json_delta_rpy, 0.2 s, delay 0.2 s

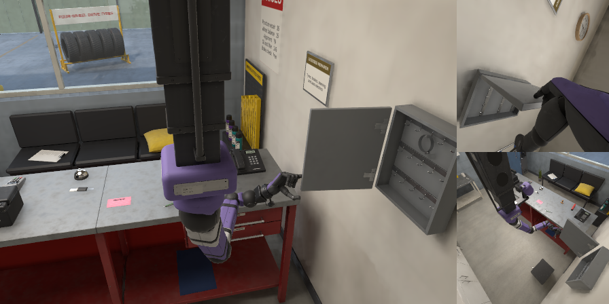R 285 -441 361, -78 -59 18, 54 -51 67, 51, tips 15 0 122, 16 95 121, 7 36 86, -8 32 78, -18 32 70. Base. Camera -731 61 1123, 86 -17 -48, -20 -98 -1

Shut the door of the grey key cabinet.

{"arm": {"position": {"x": -41.4, "y": -6.1, "z": 0.0}, "rotation": {"roll": 0.0, "pitch": 0.5, "yaw": -3.8}}}
